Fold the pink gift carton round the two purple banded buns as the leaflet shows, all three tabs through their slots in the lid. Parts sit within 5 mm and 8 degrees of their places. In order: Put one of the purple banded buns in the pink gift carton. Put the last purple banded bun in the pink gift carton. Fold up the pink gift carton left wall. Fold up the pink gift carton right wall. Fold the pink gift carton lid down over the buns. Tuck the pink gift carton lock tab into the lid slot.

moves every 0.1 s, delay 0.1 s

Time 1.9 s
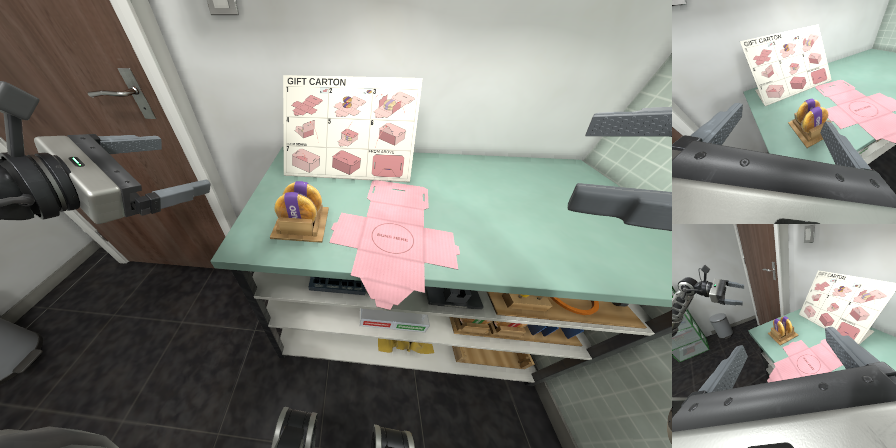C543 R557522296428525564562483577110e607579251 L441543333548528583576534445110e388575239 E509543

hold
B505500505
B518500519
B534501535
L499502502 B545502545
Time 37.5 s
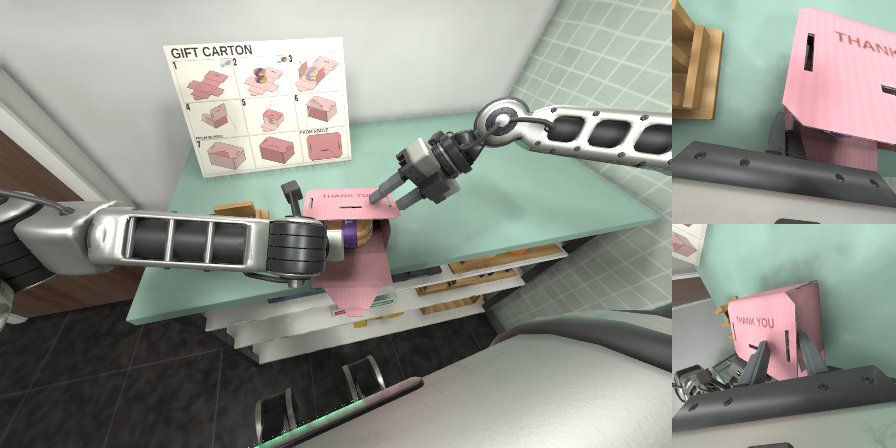C550 R524579328433574498574567502041e619529287 L491596317498582557600500503001e420544283 E481550

R501508498
R500508498
R501512498
R501515499 L500501502
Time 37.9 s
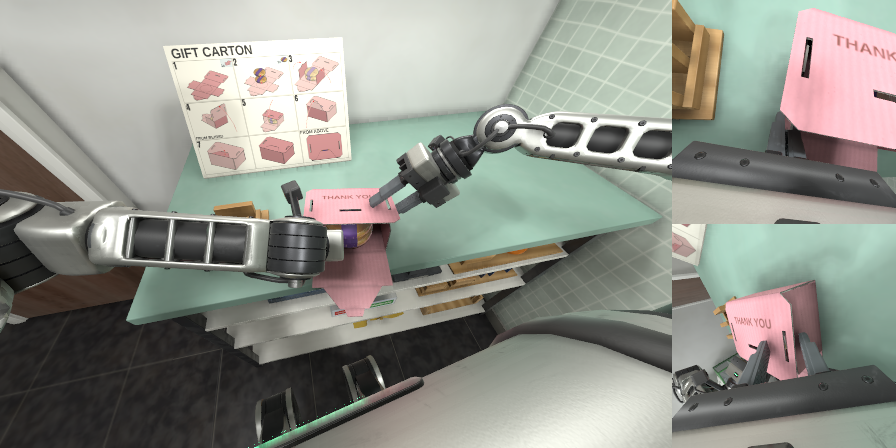C550 R524580327432573499573568502042e620530287 L491596317498582557600500503001e420544283 E481550

R501515503 L499501506
R500515509 L499501512
R500515520e491499517 L499501522
R501515527e488499521 L500501529
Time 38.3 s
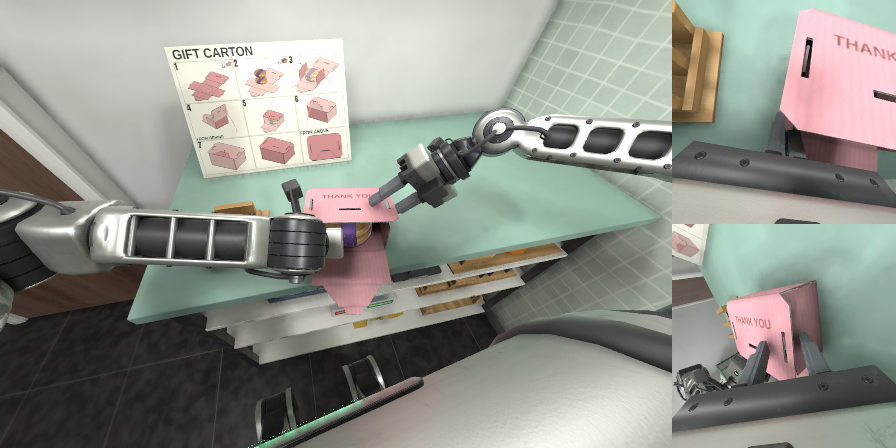C550 R524581329430571498571570503043e619530288 L491596319498582557600500503001e420544283 E481550

R501514530e487499521 L500501532
R501514529 L500501530
R500515523500501495490 L499501525
R501515515 L500501517
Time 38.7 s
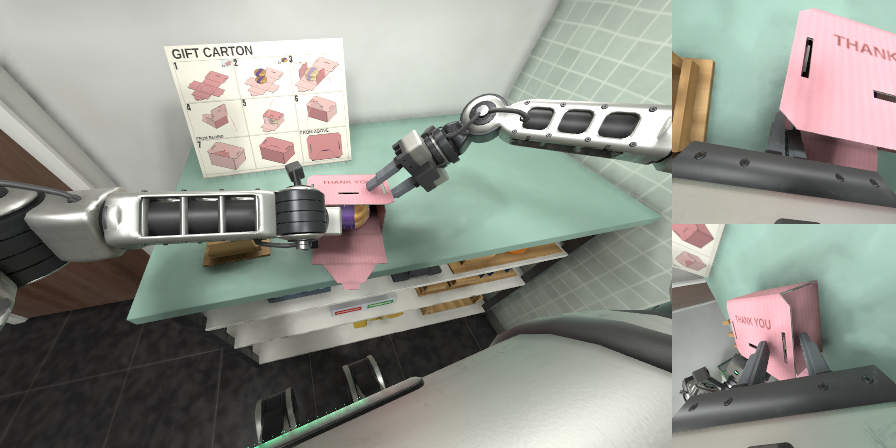C550 R524581341430571498571570503043e615529295 L490596331498582557600500503001e422543284 E481550

R501515508 L500501510
R501516503500500495503
hold
hold
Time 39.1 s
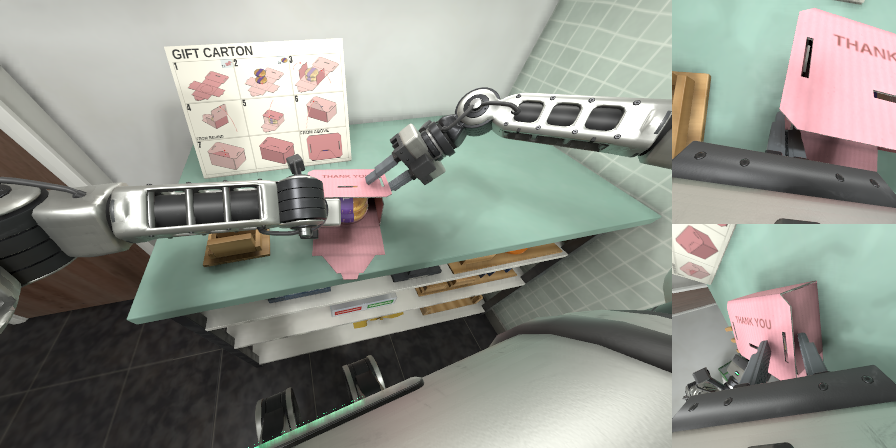C550 R524581345431572499572569502044e613529297 L490596335498582557600500503001e422543284 E481550

hold
hold
hold
R501508501
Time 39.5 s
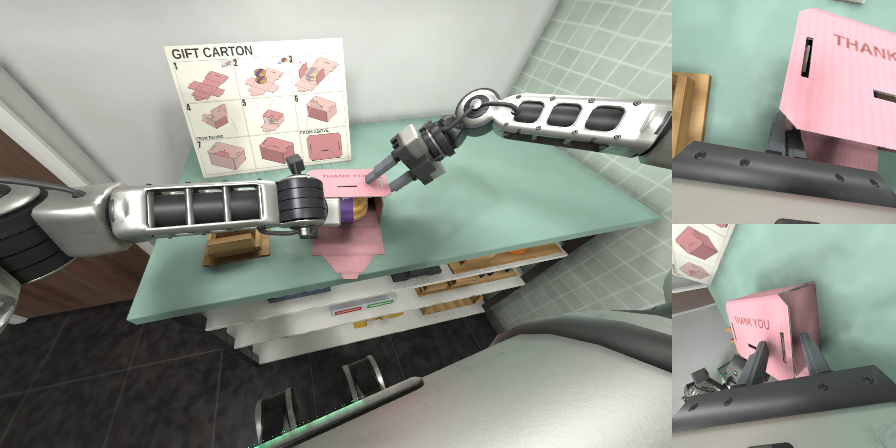C550 R524581345430572499572570503044e613529297 L490596335498582557600501503001e422543284 E481550

R501502501
R501498502
R500495502
L500501501
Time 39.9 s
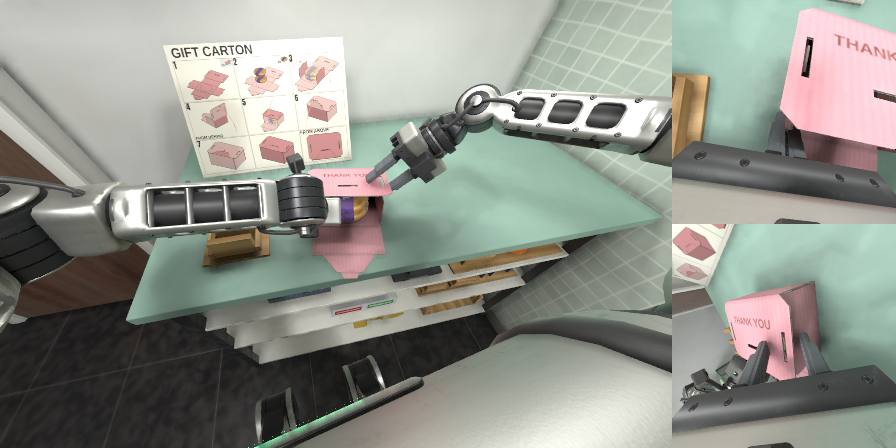C550 R524580345432573498573568502043e613529297 L490596335498582557600500503001e422543284 E481550

hold
R500500500
hold
hold
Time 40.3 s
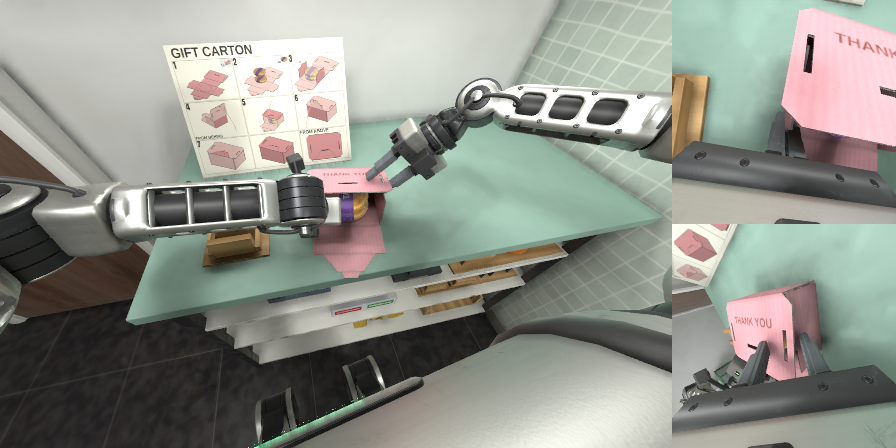C550 R524579345433574498574567502043e613528297 L490596335498582557600500503001e422543284 E481550

R499502499
R498504499
hold
hold
hold
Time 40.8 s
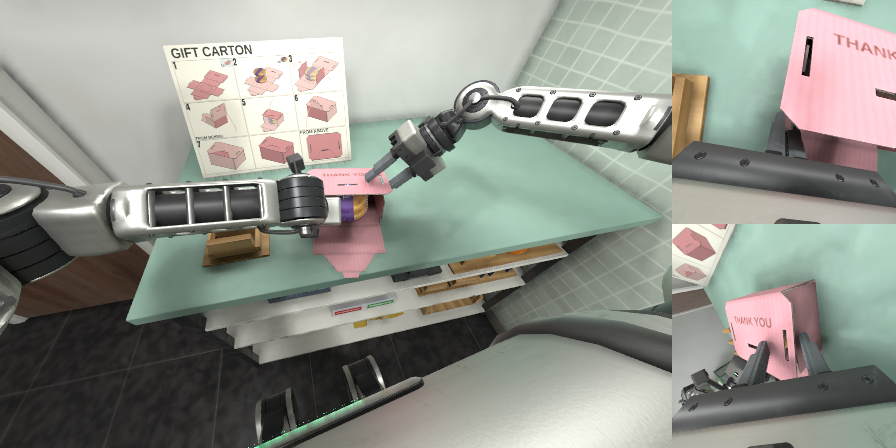C550 R524580345433574498574567502043e613528297 L490596335498582557600500503001e422543284 E481550

R499502500
R499504499
R499506499
R500508499
R500509500
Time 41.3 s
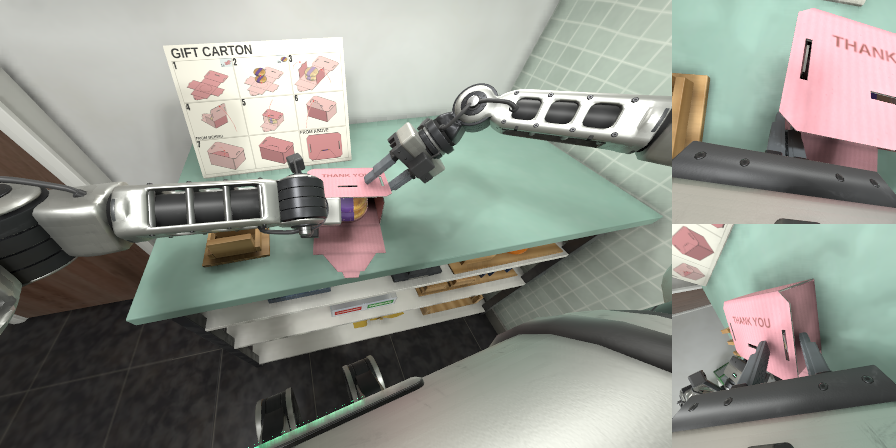C550 R523581345433574498574567502043e613529297 L490596335498582557600500503001e422543284 E481550

R500509500
hold
hold
R500505500 L500501500500500500510
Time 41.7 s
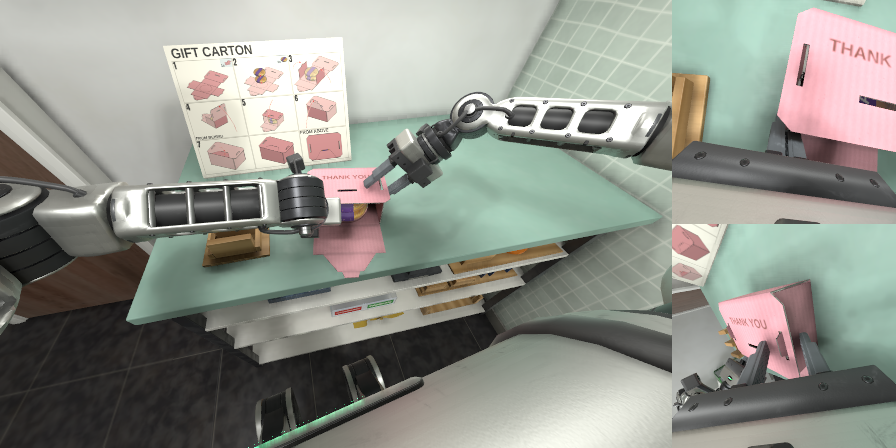C550 R523583345433574499574567502043e613529297 L490596335498582557600500503001e422543284 E481550

R500506500 L500500498500500500509e500495501
L501496487499501500500e497494500
L503491477499503501500
L504491478498507502500
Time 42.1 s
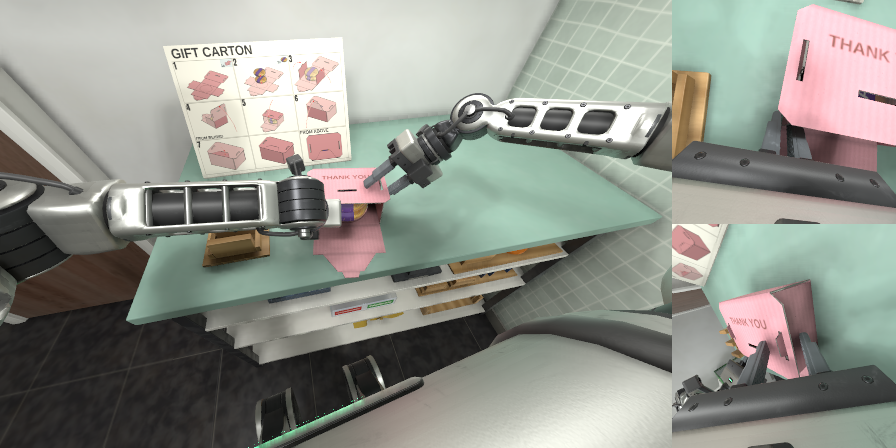C550 R523584345432573498573568503044e613529297 L490596332498582557600500502010e422541284 E481550

L506495486497512504500
L508497491496515505500
L508498492495515506500
L508498492495516506500
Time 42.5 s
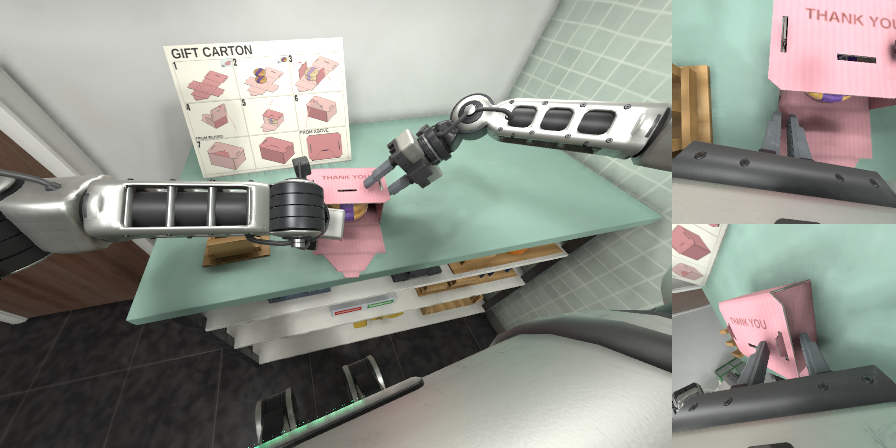C550 R523584345432573499573568503044e613529297 L493593325503584554599506486010e420539284 E481550

L508498492494516505500
L508498493494516505500
L508498493495516506500
L508498493495516506500
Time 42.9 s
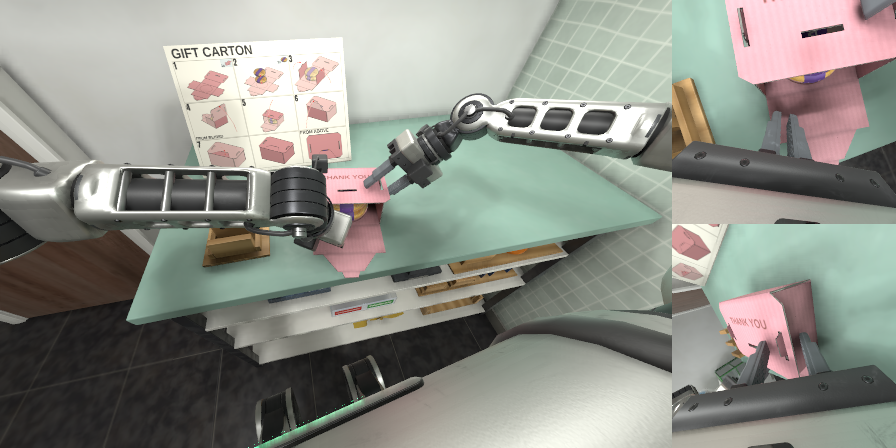C550 R523583345432573499573568503044e613530297 L496592321507589545592512462010e422535285 E481550

L507498493495516505500
L507498492495516505500
L507498492495516505500
L507498492495516505500
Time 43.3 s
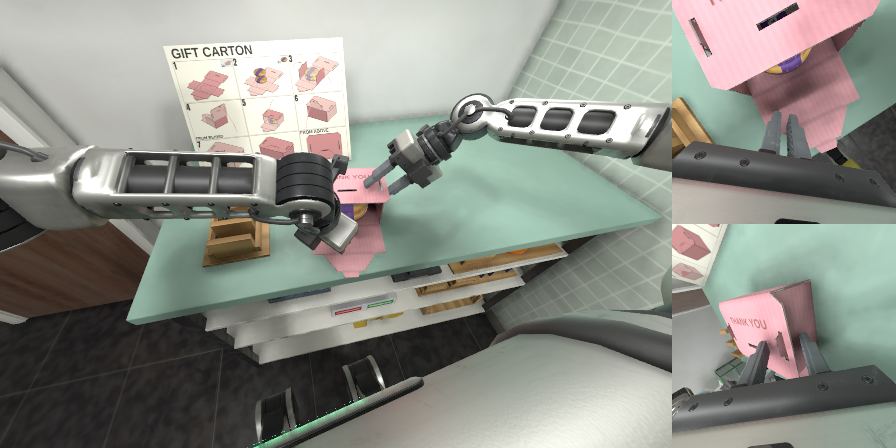C550 R523583345432573499573568503044e613530297 L500591318510593536578516439010e424532286 E481550

L507498492495516506508
L508500492495516506500
L507501492495516505511
L506502491495516505500
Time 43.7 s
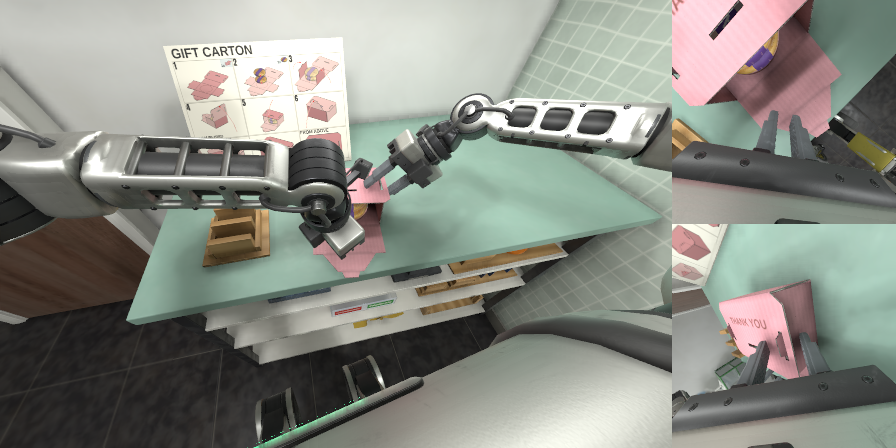C550 R523584345432573499573568503044e613530297 L503590314509596527559516421018e427530287 E481550

L506503491496516505510
L507504492496516506500
L507503492495516506511
L506503491495515505500
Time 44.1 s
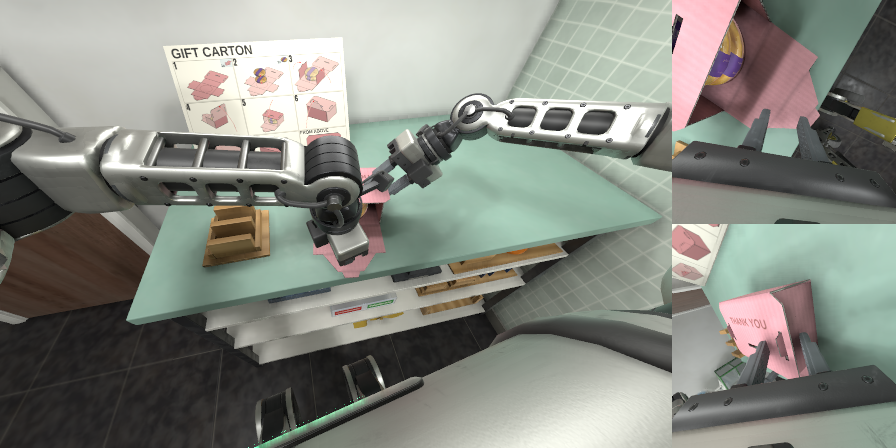C550 R523583345432573499573568503044e613530297 L506591310507598518536515408039e432529288 E481550

L506503491495516505510
L506503492495516506500
L506503492495515505500
L504502495497509503500
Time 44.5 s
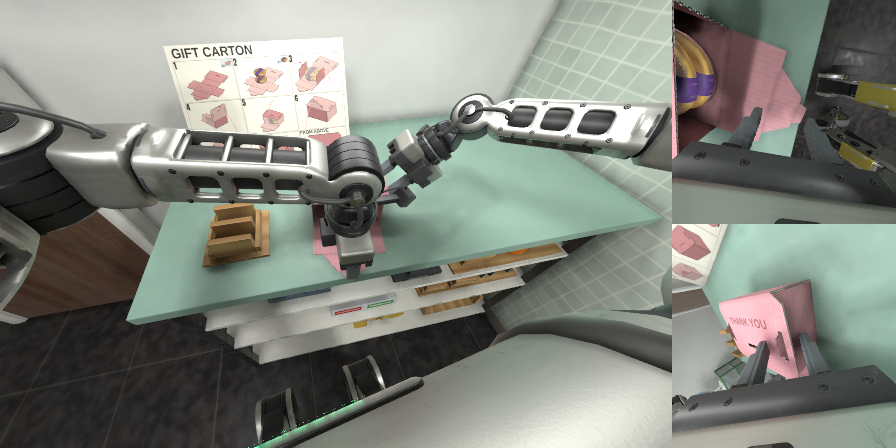C550 R523584345432573499573568503044e613530297 L509592306502600510511509401060e437529289 E481550

hold
hold
hold
L499509503
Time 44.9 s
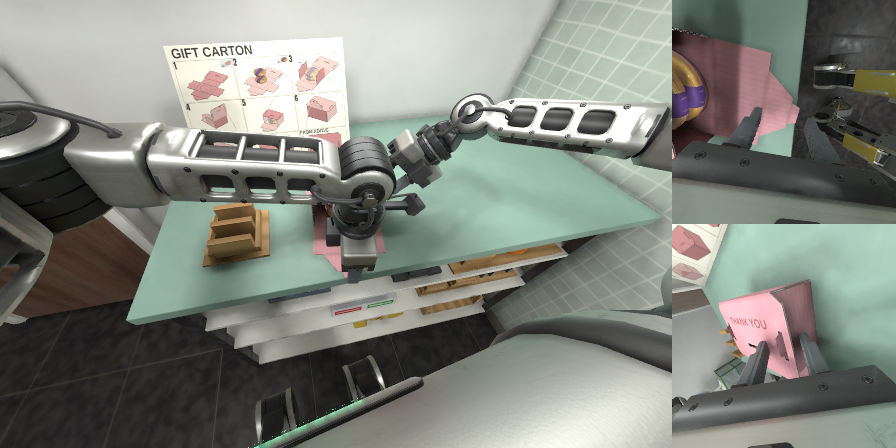C550 R523583345432573499573568503044e613530297 L510593304500600507503507400060e439529290 E481550

L499516504
L500514504
L501508504
L500504505
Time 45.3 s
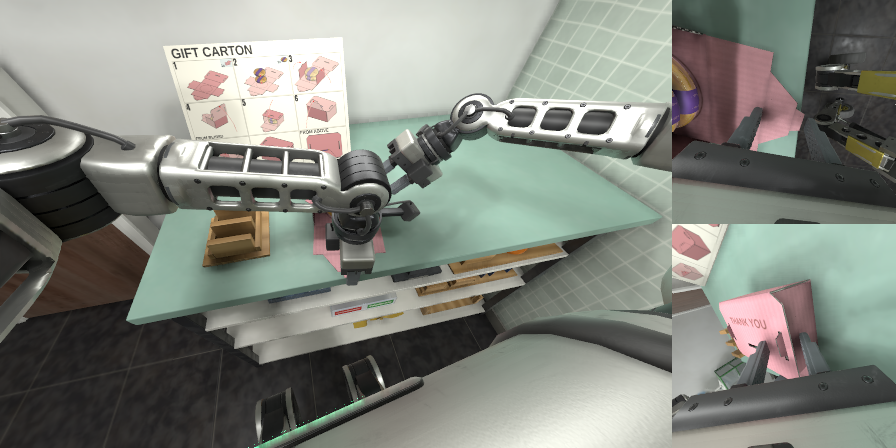C550 R523583345432573499573568503044e613529297 L510598306500600507503507400060e440531290 E481550

L499501505
L500498504
L500494503
L500488504
